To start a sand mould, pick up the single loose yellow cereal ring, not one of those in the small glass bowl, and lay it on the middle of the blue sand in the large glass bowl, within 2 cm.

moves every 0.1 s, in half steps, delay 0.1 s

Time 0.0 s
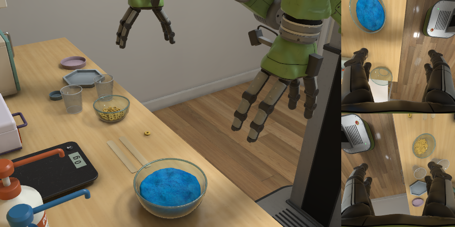C531 R482592499497600493408495461126t518426647i518574647m482574647r482426647e550559530 L546587385491600501581506559126t518574647i518426647m482426647r482574647e606555430

R503498500 L503498500
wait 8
R503500500500498500500
R502500496500492503500t500506500i500494500m500494500r500506500
R503502490499480506500t500512500i500489500m500489500r500511500
R503506480500462510500t500511500i500489500m500489500r500511500
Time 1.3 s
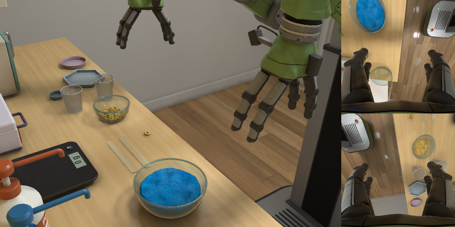C531 R482593498496600492410493457125t518430647i518570647m482570647r482430647e550560530 L546587386491600501581506559126t518574647i518426647m482426647r482574647e606555430

R504508471501444516500t500509499i500489499m500489499r500511499
R505510462505426521500t500506500i500489500m500489500r500511500
R506510457507412527500t500505500i500489500m500489500r500511500
R506510457509404530500t500506500i500488500m500488500r500512500
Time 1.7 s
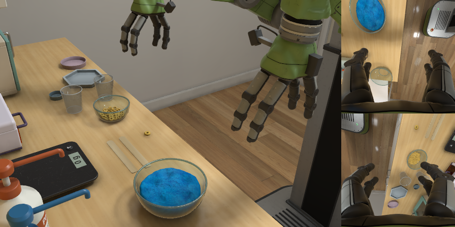C531 R482595491488599491440486421098t518442647i518556647m482556647r482444647e553564528 L546587386491600501581506559126t518574647i518426647m482426647r482574647e606555430

R506512457513402532500t500507500i500489498m500489498r500511498
R507512458519404533500t500508500i500489494m500489494r500511494
R507512461522404536500t500508500i500488488m500488488r500512488
R505512462525406536500t500508498i500488486m500488486r500512486
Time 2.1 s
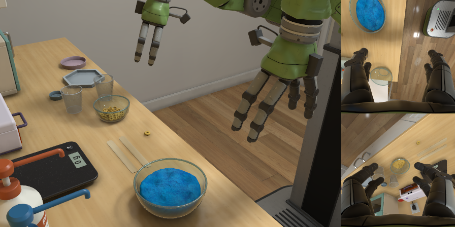C531 R482597482472595488511490401075t518450647i518541643m482541643r482459643e559570527 L546587385491600501581506559126t518574647i518426647m482426647r482574647e606555430

R506514464530408535500t500509494i500489489m500489489r500511489
R508514465534410537500t500509491i500490495m500490495r500510495
R508514465538412540500t500510488i500491499m500491499r500509499
R506516467540414540500t500511490i500495500m500495500r500505500
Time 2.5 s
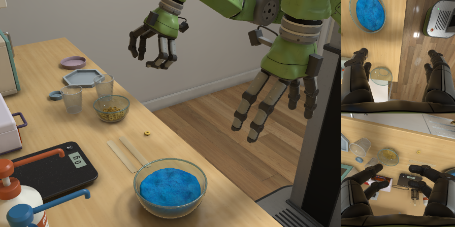C531 R483600473456589484570523432050t518462640i518527631m482527631r482473631e565576526 L546587385491600501581506559126t518574647i518426647m482426647r482574647e606555430

R506518467545416539500t500509493i500496500m500496500r500504500
R505520469548418540500t500508497
R507520471551420542500t500507499
R505524472556424541500t500503498i500492497m500492497r500508497
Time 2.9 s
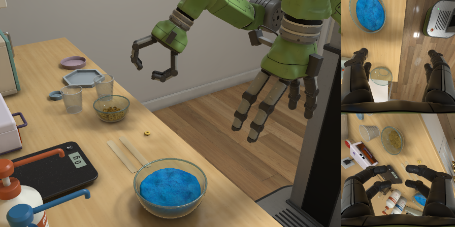C531 R483604466442579481581558497033t518474631i518522631m482522631r482478631e572582527 L546587385491600501581506559126t518574647i518426647m482426647r482574647e606555430

R505526472559426542500t500501500i500500499m500500499r500500499
R503530473561428542500t500503499i500496498m500496498r500504498
R503534476564432543500t500502500i500504501m500504501r500496501
R501540477569434542500t500502500
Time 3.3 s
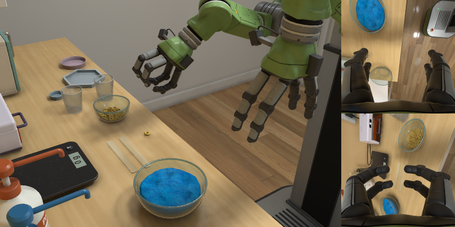C531 R483610460430568480544564563026t518477630i518519629m482519629r482481629e577586528 L546587385491600501581506559126t518574647i518426647m482426647r482574647e606555430

R499544478570438541500
R499546481569442539500i500501501m500501501r500499501
R499548484566448535500
R496550488554458525500
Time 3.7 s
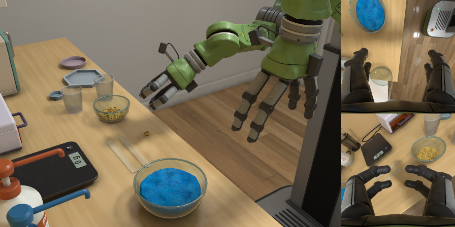C531 R483620455421557479493526596028t518478630i518522630m482522630r482478630e580590529 L546587385491600501581506559126t518574647i518426647m482426647r482574647e606555430

R497550492540470516500
R497544495520484508500
R496538498
R498528501500500500500
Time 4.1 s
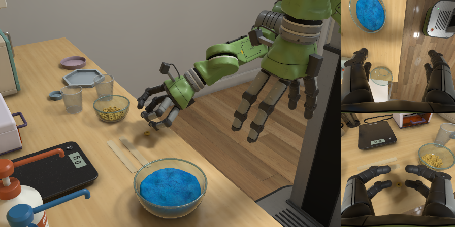C531 R482630453419555478473500596028t518478630i518522631m482522631r482478631e580593528 L546587385491600501581506559126t518574647i518426647m482426647r482574647e606555430

R498516501
hold
hold
hold
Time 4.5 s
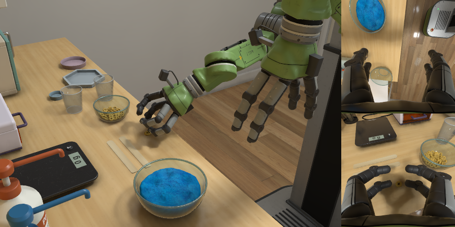C531 R481633453419555478473500596028t518478630i518522631m482522631r482478631e579594528 L546587385491600501581506559126t518574647i518426647m482426647r482574647e606555430

hold
hold
R502498503
hold
R502498503
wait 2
R498504501
R498510501t500504499i500495498m500495498r500505498
R498514501t500502500i500498500m500498500r500502500
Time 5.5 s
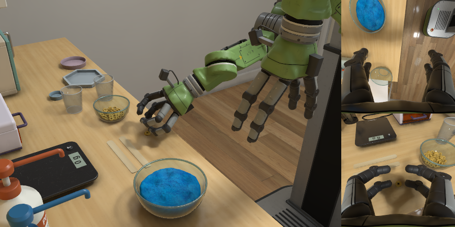C531 R481633453419555478473500596028t518478630i518522631m482522631r482478631e579594528 L546587385491600501581506559126t518574647i518426647m482426647r482574647e606555430

R498514501t500504498i500494497m500494497r500506497
R498514501t500499501i500501501m500501501r500499501
R501512502
R501506502
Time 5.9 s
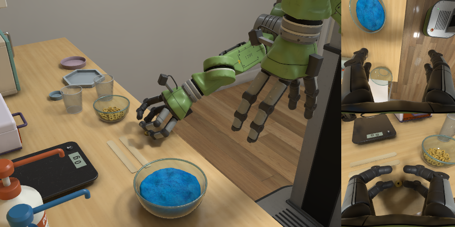C531 R480637453419555478473500596020t518482629i518518629m482518629r482482629e579595527 L546587385491600501581506559126t518574647i518426647m482426647r482574647e606555430

R501504502
hold
hold
hold
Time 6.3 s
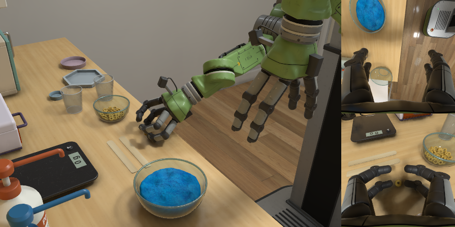C531 R480638453419555478473500596024t518480631i518520631m482520631r482480631e579596527 L546587385491600501581506559126t518574647i518426647m482426647r482574647e606555430

R502500503t500505500i500495500m500495500r500505500
hold
R501500502t500505500i500495500m500495500r500505500
Rt500503500i500495500m500495500r500505500
Rt500503500i500495500m500495500r500505500
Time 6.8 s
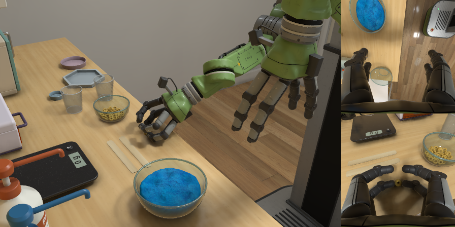C531 R480638453419555478473500596014t518485631i518515631m482515631r482485631e579596527 L546587385491600501581506559126t518574647i518426647m482426647r482574647e606555430

Rt500503500i500495500m500495500r500505500
Rt500503500i500495500m500499500r500500499
Rt500504500i500495500m500500499r500500499
Rt500504500i500495500
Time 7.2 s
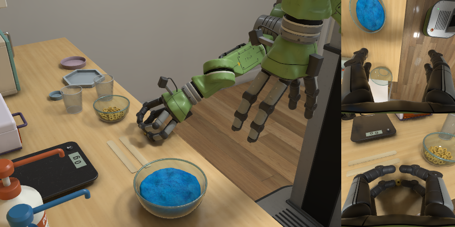C531 R480638453419555478473500596005t518489631i518509631m482514632r482486631e579596527 L546587385491600501581506559126t518574647i518426647m482426647r482574647e606555430

Rt500504500i500495500m500500499
Rt500504500
Rt500504500
R505498504t500501498i500497497m500496498r500504498
R508496504i500496497
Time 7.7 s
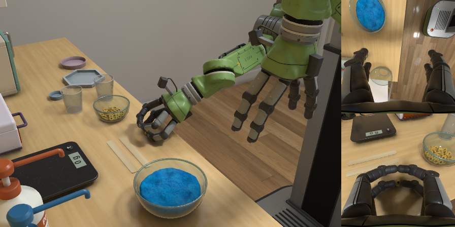C531 R480638453419555478473500596000t518493632i518506632m482514631r482486631e579596527 L546587385491600501581506559126t518574647i518426647m482426647r482574647e606555430

R510492503t500501498i500495497m500495498r500505498
R508486501
R507474500
R504462499
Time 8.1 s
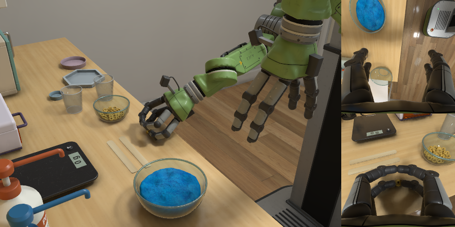C531 R482637453419555478473500596000t518492631i518505630m482513631r482486631e580596528 L546587385491600501581506559126t518574647i518426647m482426647r482574647e606555430

R501446494e498492494
R499436488e494492487
R499436484
R499444484i500497498
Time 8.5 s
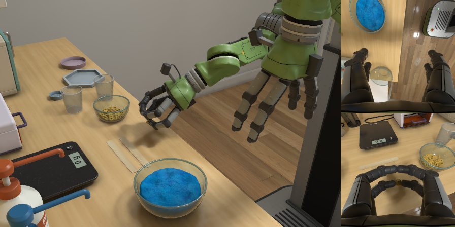C531 R482627451419554477473500596000t518492631i518505631m482513631r482487631e579594527 L546588385491600501581506559126t518574647i518426647m482426647r482574647e606555430

R500458486
R500472490
R499486496
Rt500501499
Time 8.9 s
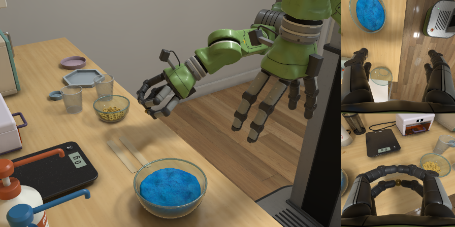C531 R482618448419555478473500596000t518492631i518505631m482513631r482487631e578590524 L546587385491600501581506559126t518574647i518426647m482426647r482574647e606555430

hold
hold
R504498495
R507496485501498502500i500498498
R509494471501496502500
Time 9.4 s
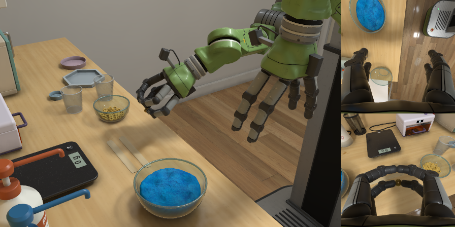C531 R482617447419555478473500596000t518492630i518505630m482513631r482487631e577590524 L546587385491600501581506559126t518574647i518426647m482426647r482574647e606555430

R513494456498494501500
R518492439498490501500
R522492426500486500500
R524494420500484500500
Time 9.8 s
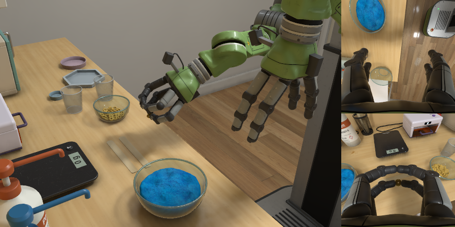C531 R484616437420554474469500595000t518492630i518505630m482513631r482487631e576589519 L546587385491600501581506559126t518574647i518426647m482426647r482574647e606555430

R525496417498482501500
R525498414498480501500
R525498417498478501500
R526500418498478501500
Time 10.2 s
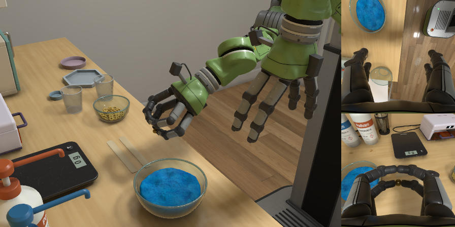C531 R489616419423553465458499591000t518492630i518505630m482513631r482487631e574587509 L546587385491600501581506559126t518574647i518426647m482426647r482574647e606555430

R524504422498476501500
R520508427497476500500
R517512437497478500500
R517514447498478501500
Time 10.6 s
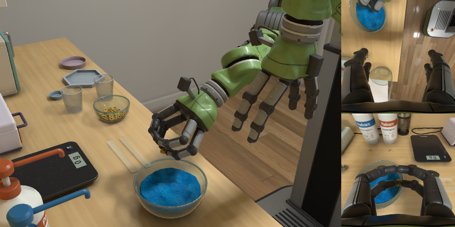C531 R494617401429553453444499583000t518492630i518505630m482513631r482487631e572585501 L546587385491600501581506559126t518574647i518426647m482426647r482574647e606555430

R515518455498480501500
R510522466498484501500
R507524475498490501500
R505526487
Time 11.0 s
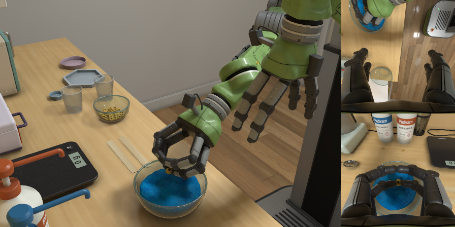C531 R497621390436552444433499575000t518492630i518505630m482513631r482487631e570584496 L546587385491600501581506559126t518574647i518426647m482426647r482574647e606555430

R504522495499498498500
R503516500
R500508503
R501502504
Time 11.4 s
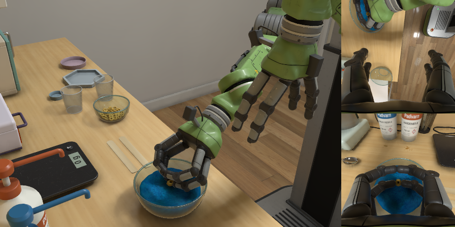C531 R498626387437552442432499573000t518492630i518505630m482513631r482487631e570585494 L546587385491600501581506559126t518574647i518426647m482426647r482574647e606555430

hold
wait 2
R501498502
Rt500500499i500499499m500496498r500504498
Rt500495500i500506500m500500499r500500499
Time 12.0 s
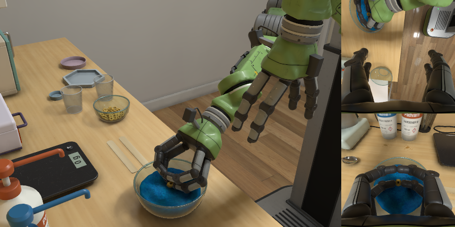C531 R497626387437552442432500573000t518492630i518505630m482513631r482487631e570585494 L546587385491600501581506559126t518574647i518426647m482426647r482574647e606555430

Rt500490501i500513501m500504500r500496500
Rt500489501i500514501m500506500r500494500
Rt500493500
hold
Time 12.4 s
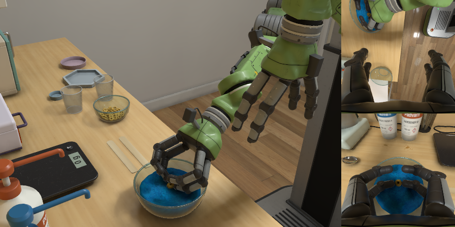C531 R498626387437552442432500573019t518482631i518517631m482517631r482483631e570585494 L546587385491600501581506559126t518574647i518426647m482426647r482574647e606555430

hold
Rt500501500
R501494504t500499500i500502500m500502500r500498500
R501488504
R502478503
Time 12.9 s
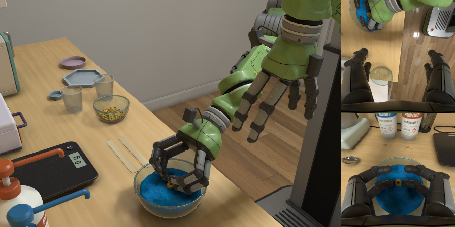C531 R498626387437552442432500573023t518481630i518520631m482519631r482481631e570585494 L546587385491600501581506559126t518574647i518426647m482426647r482574647e606555430

R505466507
R511452512t500495500i500504500m500505500r500495500
R517440517t500489502i500510500m500510500r500490500
R527434528t500486505i500515506m500515506r500485506
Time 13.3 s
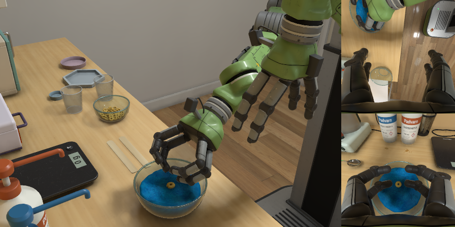C531 R498620388437552442432500573028t518478630i518522631m482522631r482478631e571583495 L546588385491600501581506559126t518574647i518426647m482426647r482574647e606555430

R538434540t500486510i500518513m500518513r500482513
R544440545t500489512i500511512m500511512r500489512
R543452543t500493509i500507508m500508508r500493508
R534468535
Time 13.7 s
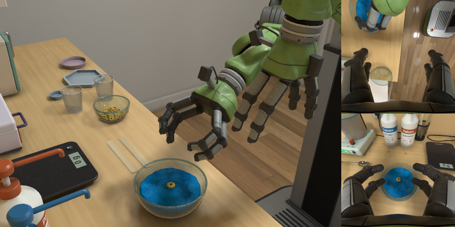C531 R506606395438552441432500573064t518461640i518541642m482541642r482459642e576582503 L546587385491600501581506559126t518574647i518426647m482426647r482574647e606555430

R523480523
R512490514
R505496507t500499500
Rt500499500
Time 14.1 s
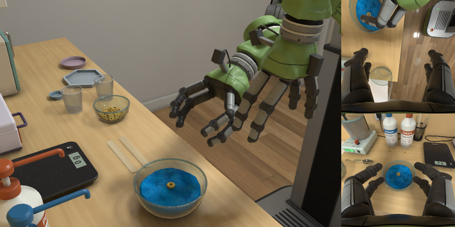C531 R511602400437552442432500573069t518458645i518543645m482544645r482457645e579582508 L546587385491600501581506559126t518574647i518426647m482426647r482574647e606555430

hold
hold
hold
hold
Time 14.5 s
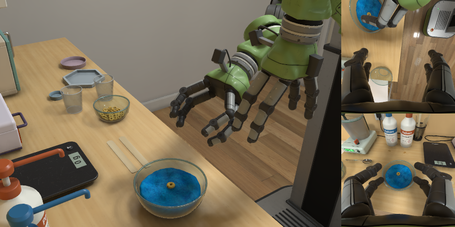C531 R511601400437552442432500573070t518457645i518543645m482544645r482457645e579582508 L546587385491600501581506559126t518574647i518426647m482426647r482574647e606555430

hold
hold
hold
hold
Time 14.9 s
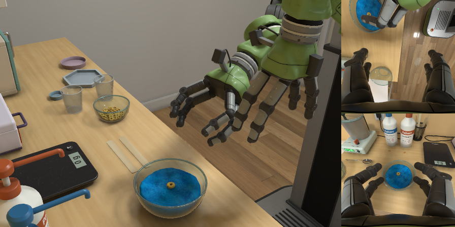C531 R511601400437552442432500573070t518457645i518543645m482544645r482457645e579582508 L546587385491600501581506559126t518574647i518426647m482426647r482574647e606555430

done
